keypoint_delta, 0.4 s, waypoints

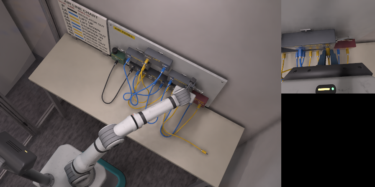R 301 1455 620, 26 84 48, 87 1 -50, 13. Base. Camera 2536, 4 92 39, 100 -4 0

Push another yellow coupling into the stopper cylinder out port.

R500500500488500508514501493 B500500500
